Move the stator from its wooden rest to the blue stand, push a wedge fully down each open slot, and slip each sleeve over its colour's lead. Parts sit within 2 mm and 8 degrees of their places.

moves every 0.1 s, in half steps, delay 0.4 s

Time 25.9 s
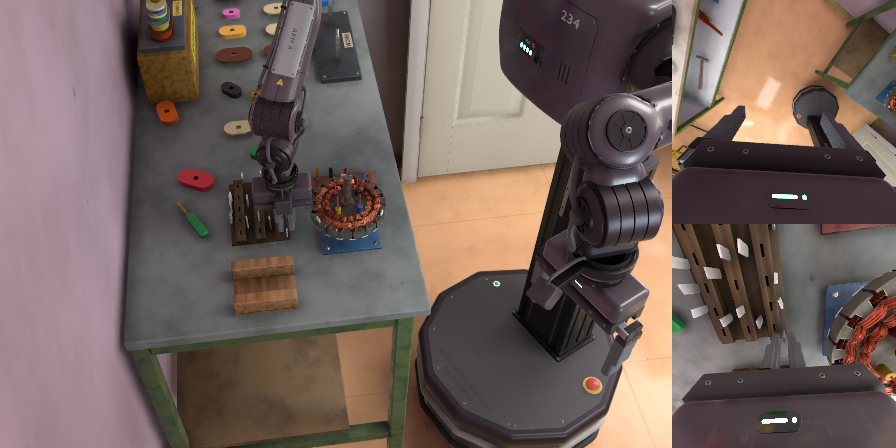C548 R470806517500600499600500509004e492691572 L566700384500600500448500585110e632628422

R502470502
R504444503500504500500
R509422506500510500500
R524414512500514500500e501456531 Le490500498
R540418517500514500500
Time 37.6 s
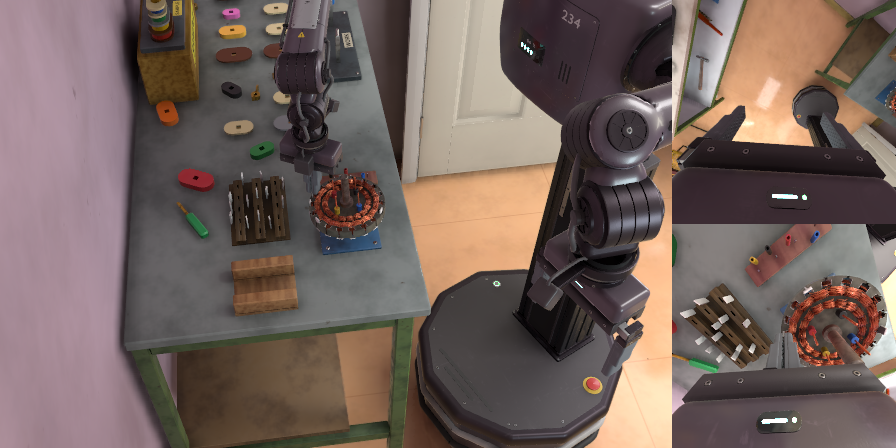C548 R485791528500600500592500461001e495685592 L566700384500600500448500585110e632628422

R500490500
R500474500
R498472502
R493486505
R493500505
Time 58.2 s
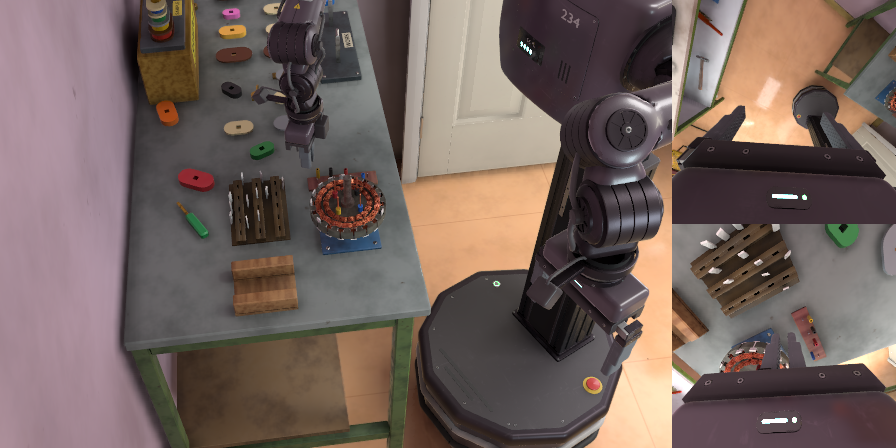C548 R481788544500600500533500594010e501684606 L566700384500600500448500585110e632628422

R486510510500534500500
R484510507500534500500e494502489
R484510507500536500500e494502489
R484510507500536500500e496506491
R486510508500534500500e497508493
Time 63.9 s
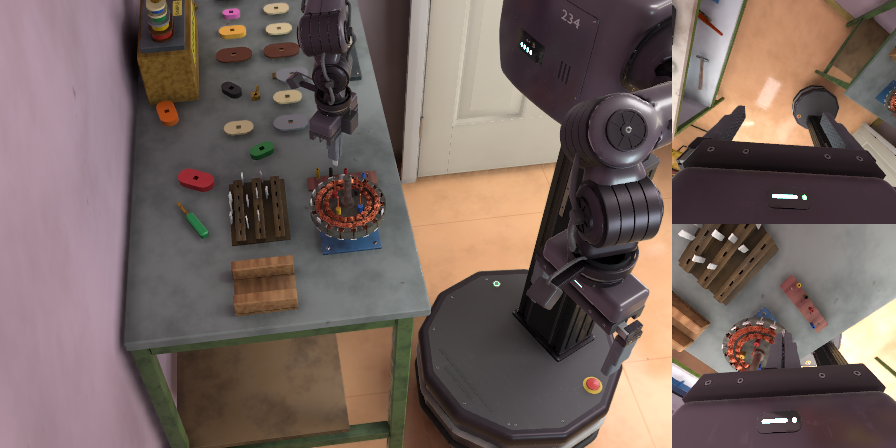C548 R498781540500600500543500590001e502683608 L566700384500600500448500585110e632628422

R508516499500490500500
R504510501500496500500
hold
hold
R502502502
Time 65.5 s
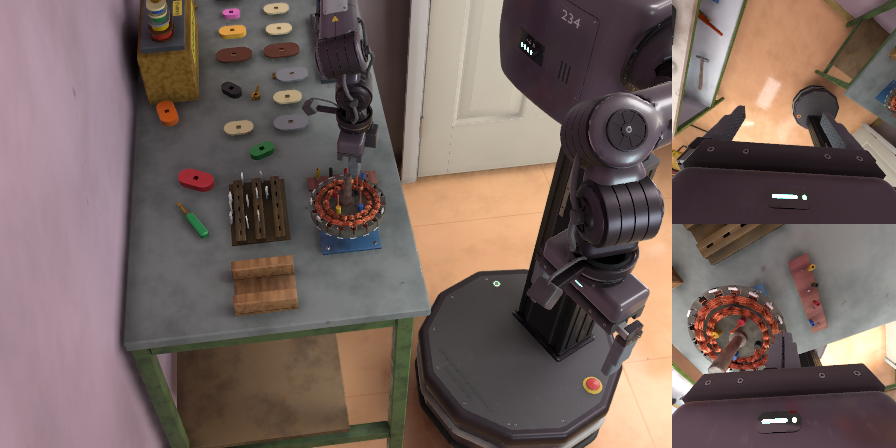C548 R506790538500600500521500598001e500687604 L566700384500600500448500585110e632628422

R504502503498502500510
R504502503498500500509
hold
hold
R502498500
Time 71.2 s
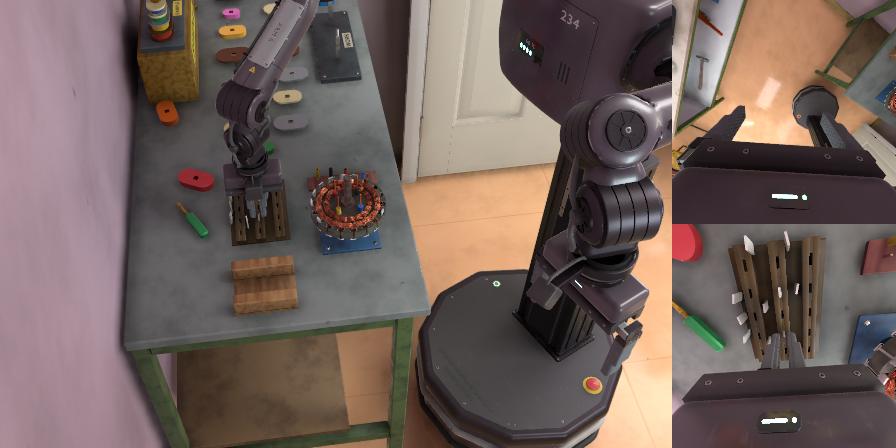C548 R456806526500600500599500511008e494698578 L566700384500600500448500585110e632628422

R502470502500498500500
R506448503500488500500e495468507
R515430505500476500500
R539432509500470500500
R563444513500468500500
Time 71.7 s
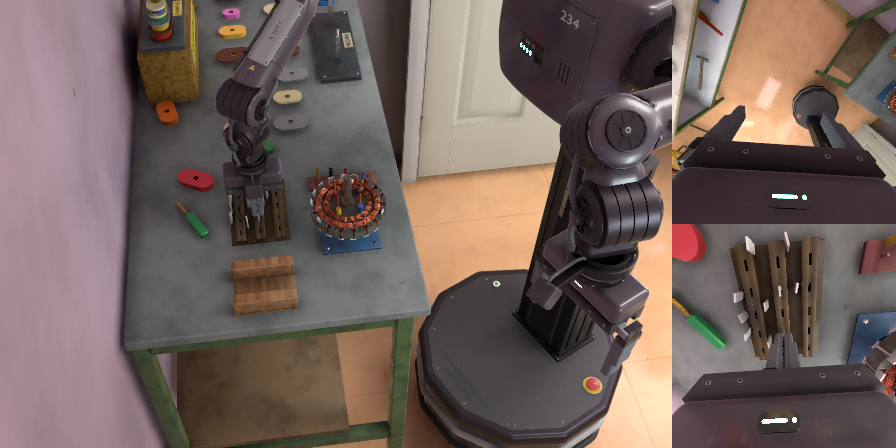C548 R456804526500600500599500512001e494698578 L566700384500600500448500585110e632628422

R574452517500468500500
R578458518500468498500
R582466517500466498500
R584474517500466500500
R586484518500466500500e510488524
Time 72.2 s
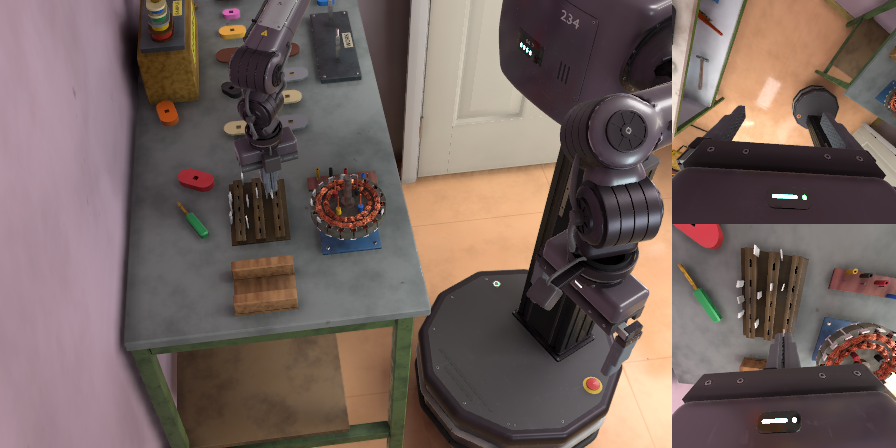C548 R466788528499600499593501536001e494688588 L566700384500600500448500585110e632628422

R588496518502468498500
R589500516500468500500
R589502514500468500500
R581508511500470498500
R568516508500472498500
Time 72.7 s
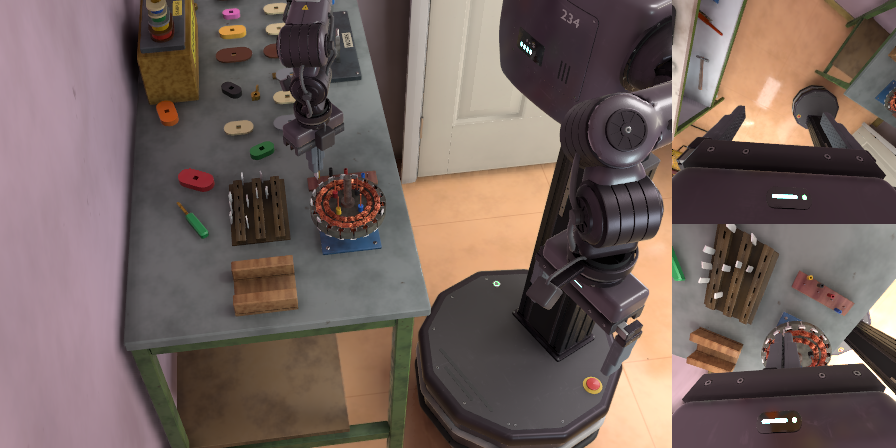C548 R489781533499600500577501564001e498684600 L566700384500600500448500585110e632628422

R544522504500480500500
R518522501500490500500
R506512501
R502502502
hold
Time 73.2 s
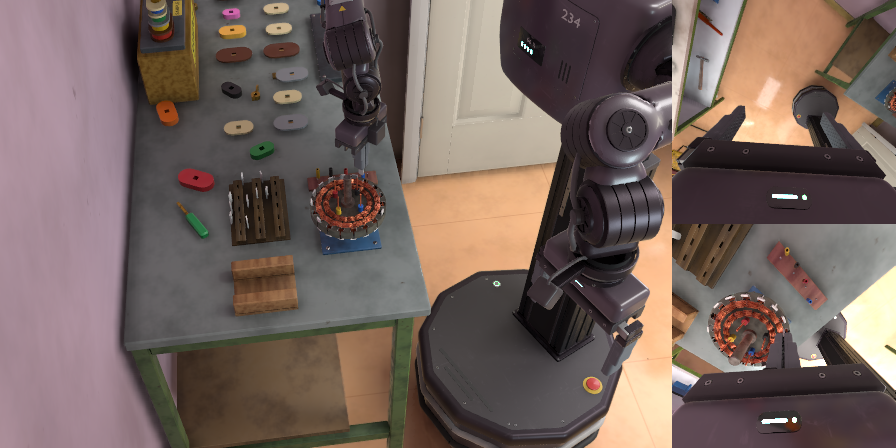C548 R510783536500600500556500583001e500686603 L566700384500600500448500585110e632628422

hold
R502504500
R502510500
R502512500
R502512500
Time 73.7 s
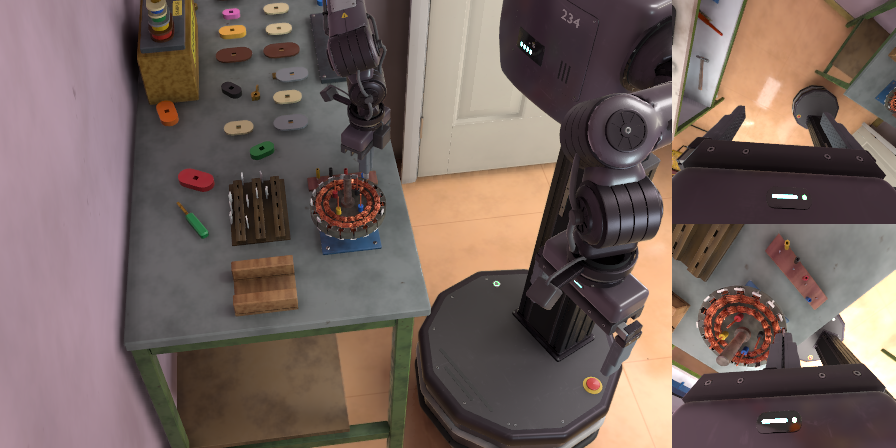C548 R511786536500600500554500584001e499687603 L566700384500600500448500585110e632628422

R504512503
R506516503
R506518503
R504516501
R504512501
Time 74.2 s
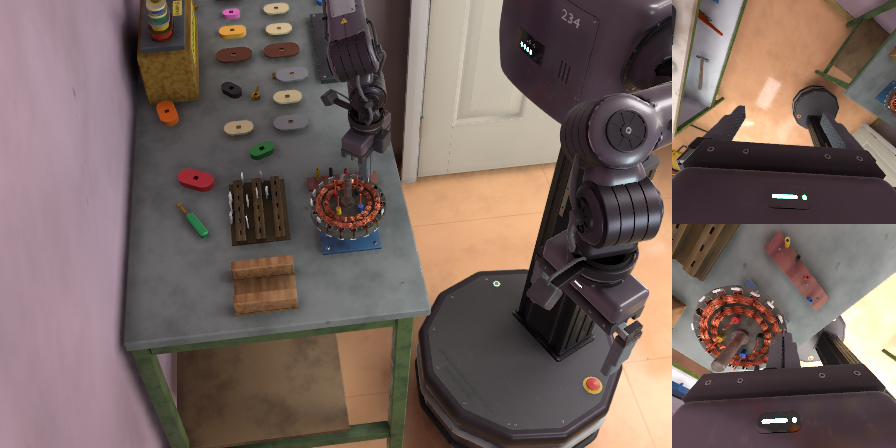C548 R511789536500600500554500584001e499688602 L566700384500600500448500585110e632628422

hold
hold
hold
R502504500500500500510
R502504500500500500509
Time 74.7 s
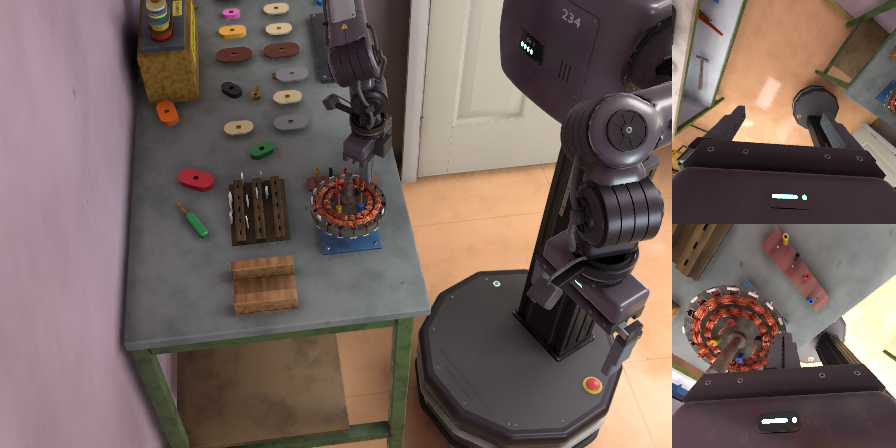C548 R512791536500600500554500584001e499689601 L566700384500600500448500585110e632628422

hold
hold
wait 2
R502490502
R502476502
R503476505
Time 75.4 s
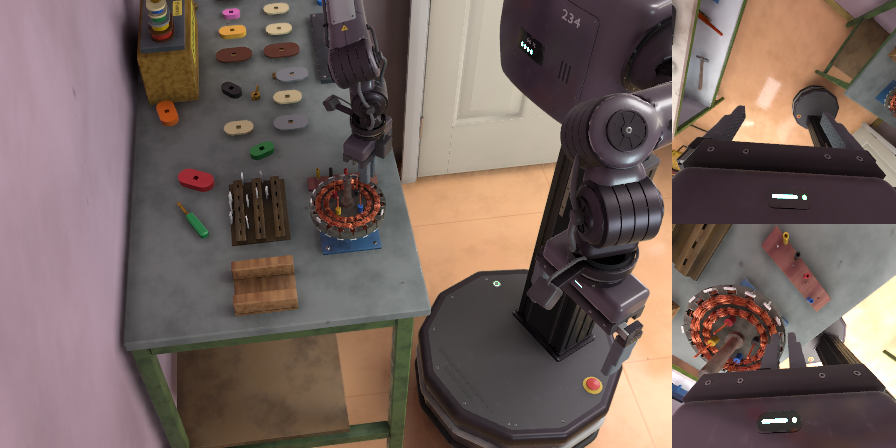C548 R512792536500600500554500584010e499690601 L566700384500600500448500585110e632628422

R504490511e501488506
R502502513
R501508506
R504512503
R504516503
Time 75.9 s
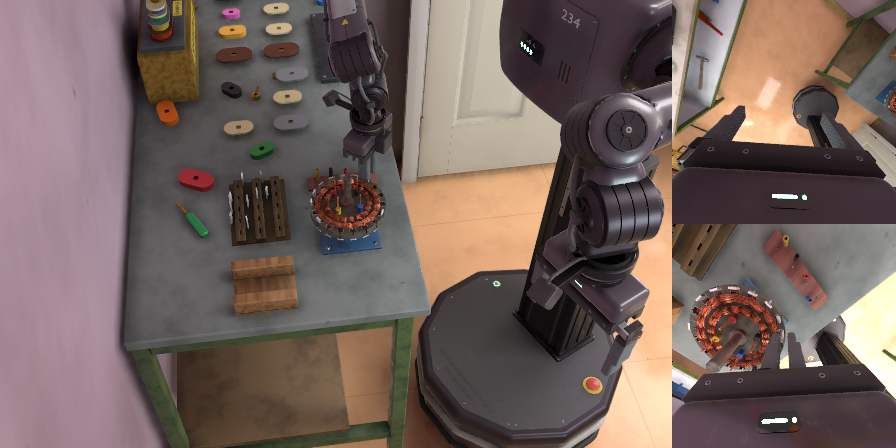C548 R512789536500600500554500584010e499688602 L566700384500600500448500585110e632628422

R503518505
R503522507
R503518505
R502512502
R502502502
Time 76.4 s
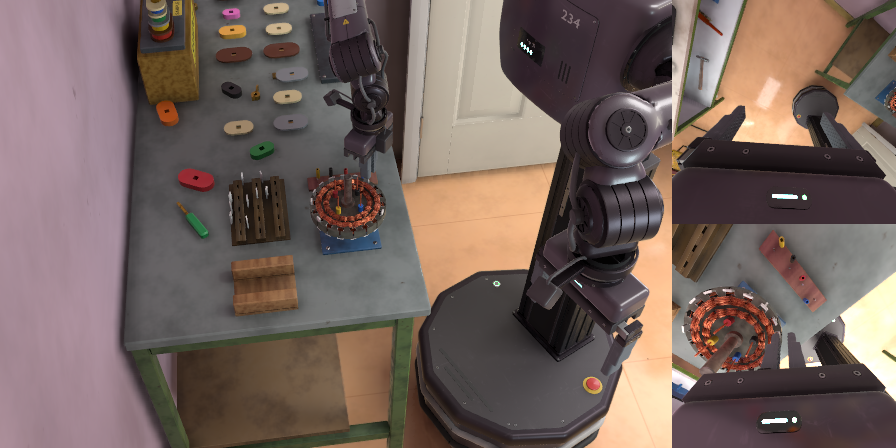C548 R512791538499600500554500584010e500689603 L566700384500600500448500585110e632628422

R500488502
R489474502500508500500
R473466505500522500500
R456470508500530500500
R443484510500534500500
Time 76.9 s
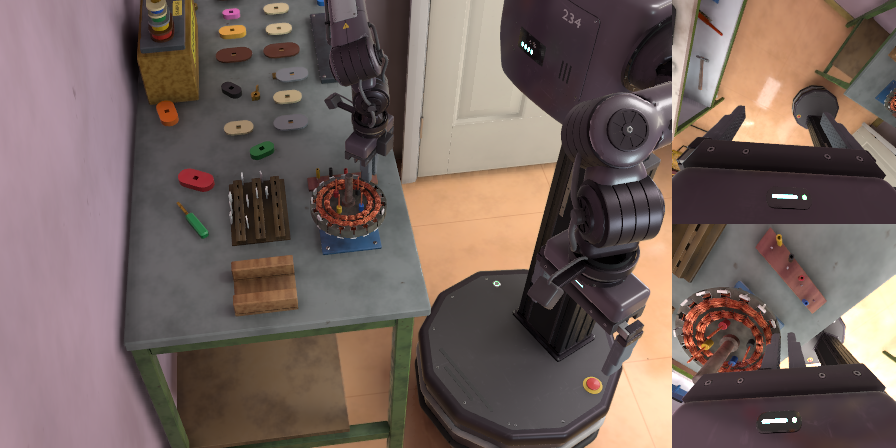C548 R513793538499600500554500584010e500689603 L566700384500600500448500585110e632628422

R433494508498536500500
R430498508500536500500
R431500508500536500500
R433500508500536500500
R435506511500536500500
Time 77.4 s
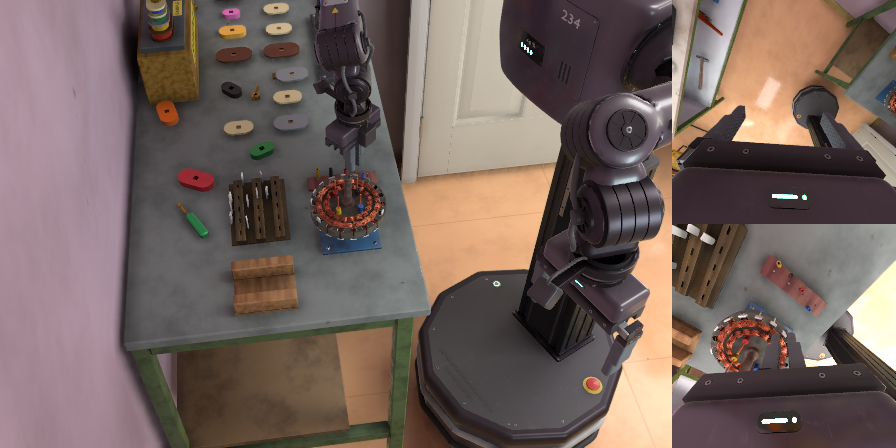C548 R503786539500600500570500571010e501686606 L566700384500600500448500585110e632628422

R435514509500534500500e489502480
R436522507500534502500e487504473
R438526507500536502500e488508476
R440530507500536500500
R442530508500536500500
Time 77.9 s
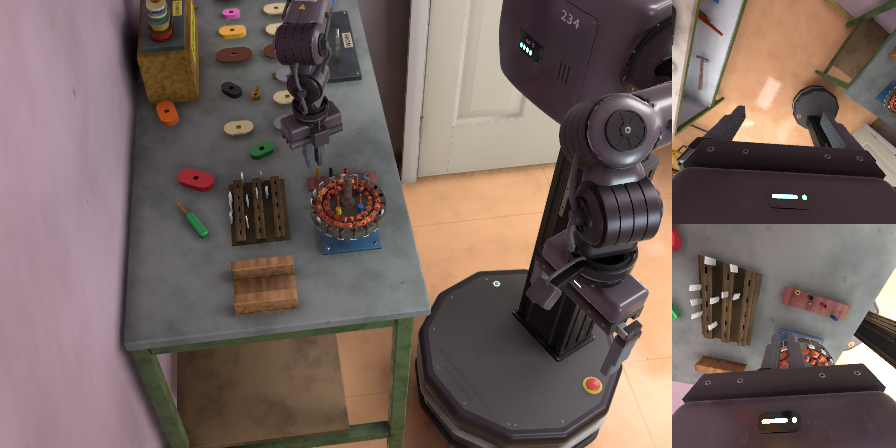C548 R483787541500600500591500543010e501686606 L566700384500600500448500585110e632628422

R448532507500534502500
R460538507500530502500
R473536503500524502500
R487526502500516500500
R498516502500508500500
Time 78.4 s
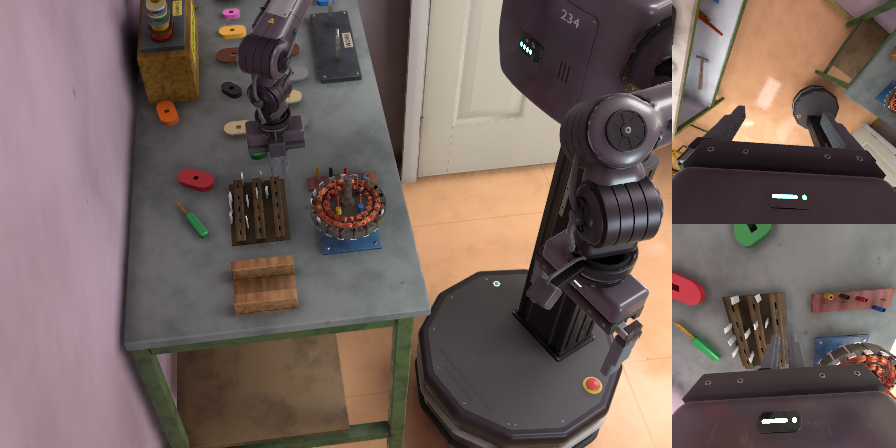C548 R464795543500600500600500506010e498690598 L566700384500600500448500585110e632628422

hold
hold
hold
R504506501
R504512499
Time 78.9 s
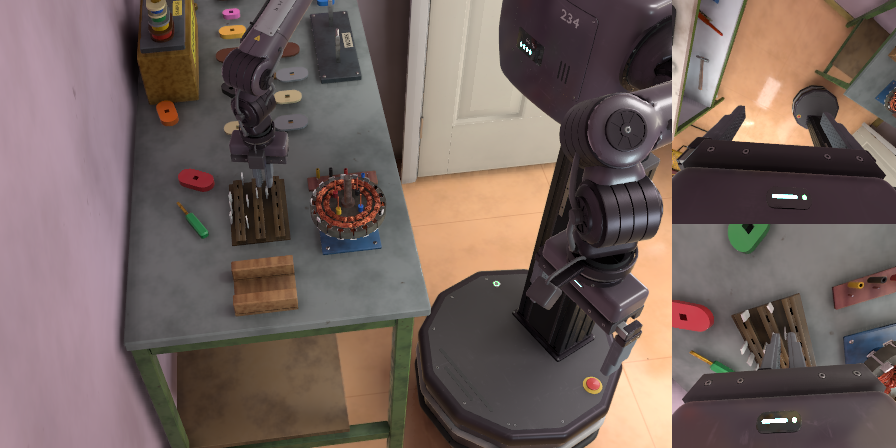C548 R459803544500600500599500489010e497694594 L566700384500600500448500585110e632628422

R502512498
R502510500
R502506500
hold
hold
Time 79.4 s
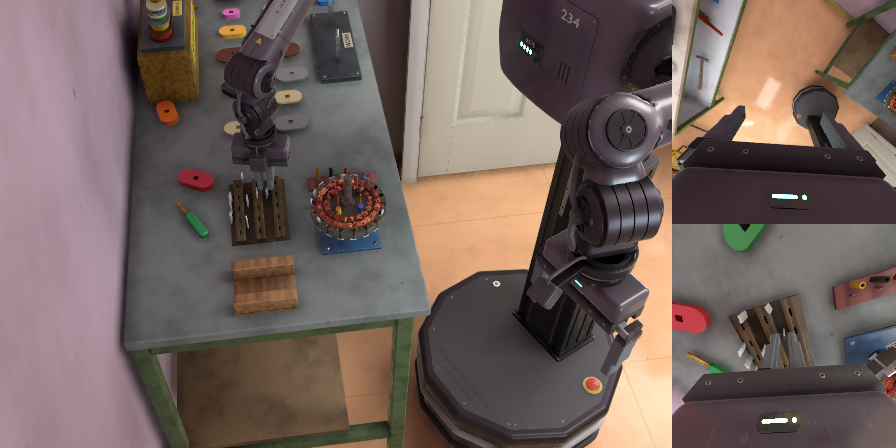C548 R459805544500600500599500489010e497695594 L566700384500600500448500585110e632628422

R504498501500498500490
hold
hold
hold
R502496502
R502484502
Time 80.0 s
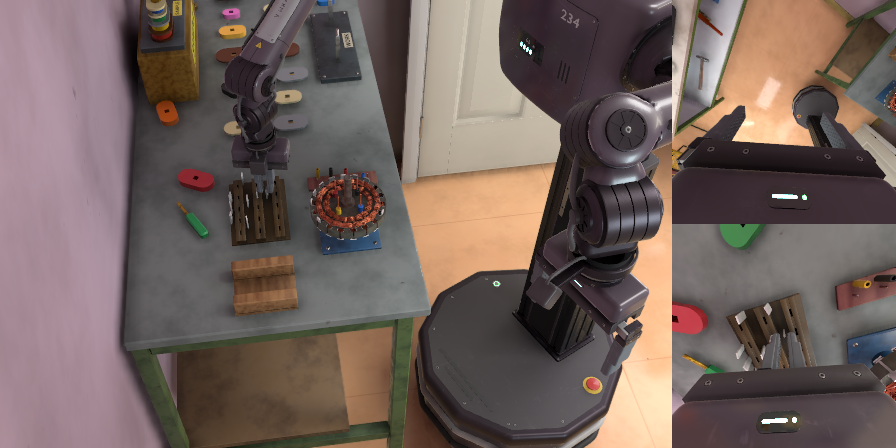C548 R459806543500600500599500490010e497696593 L566700384500600500448500585110e632628422

R502468500
R511442498500488500500
R525422496500476500500e504460523
R554426492500470500500
R582442486500468500500
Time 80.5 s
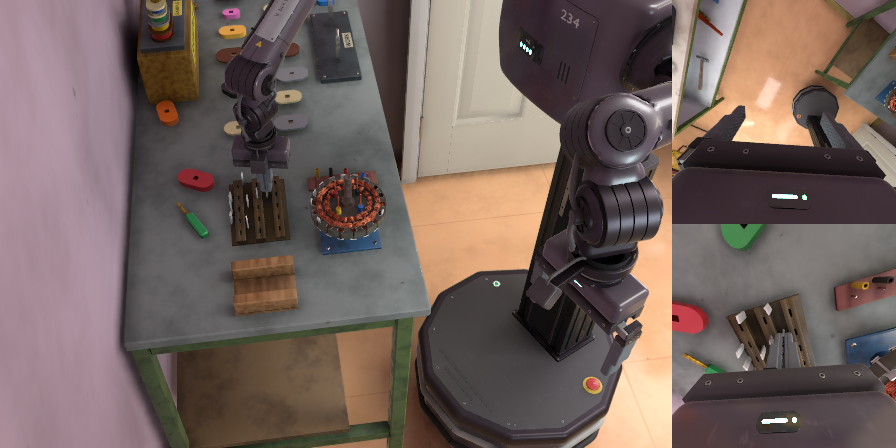C548 R459805543500600500600500490001e497695594 L566700384500600500448500585110e632628422

R594452484500466500500
R597456483500468500500
R601470484500468500500
R603484482500466498500
R605494480500468498500e493500484
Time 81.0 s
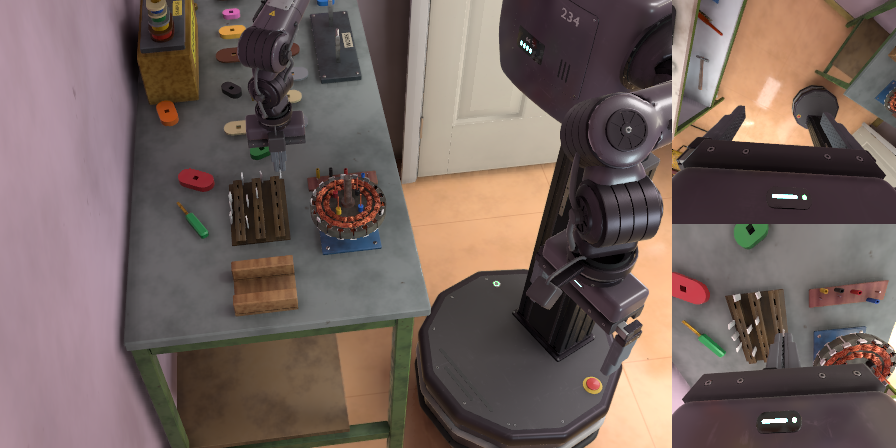C548 R470788541500600500599500512001e499687602 L566700384500600500448500585110e632627422

R604500478500468500500e486498475
R595506479500470500500e483506469
R581514480500474498500
R551522487500482498500
R523524496500490500500
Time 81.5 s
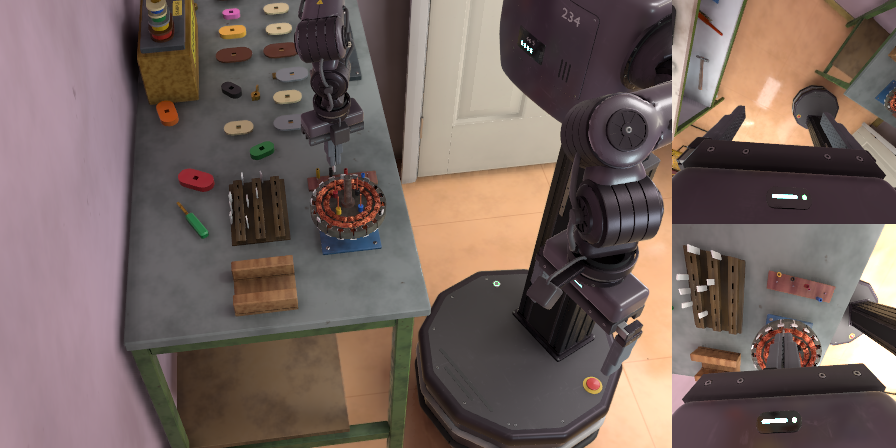C548 R498781536500600500591500542001e501685605 L566700384500600500448500585110e632627422

R506514501
R502504502
hold
hold
R502502500
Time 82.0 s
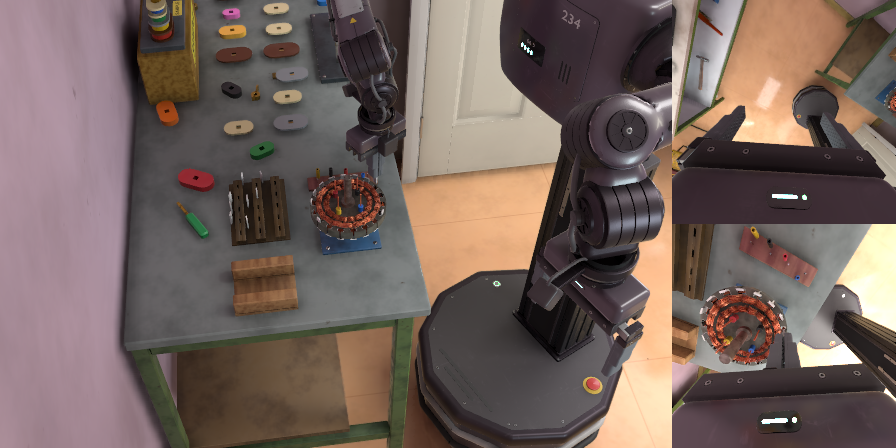C548 R516785532500600500580500561001e497688597 L566700384500600500448500585110e632628422

R502504498
R502504498
R502504500
R502508502
R502510502
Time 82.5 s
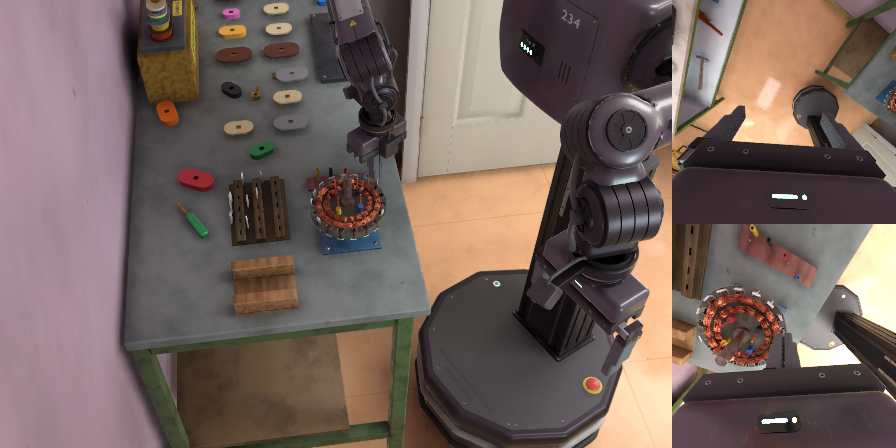C548 R516786532500600500580500561001e497689597 L566700384500600500448500585110e632628422

R504514503
R504516503
R504518503
R502518502
hold
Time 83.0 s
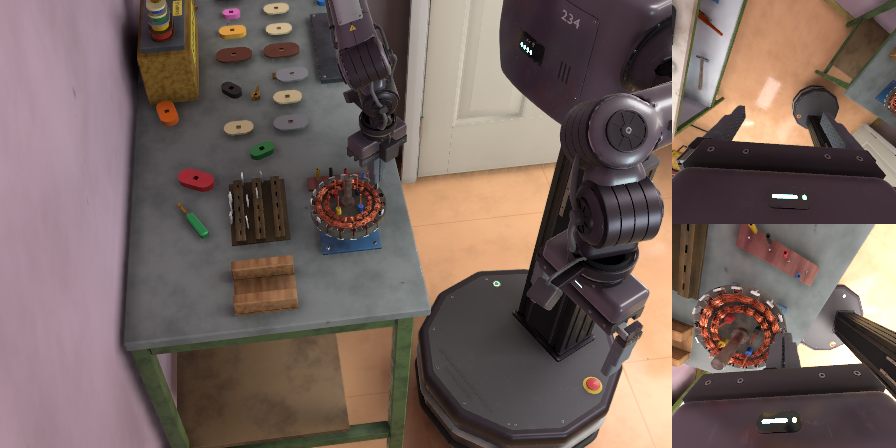C548 R516788531500600500580500561001e497690596 L566700384500600500448500585110e632628422

hold
R502506502
hold
R502506502500502500510
R502504502500502500509
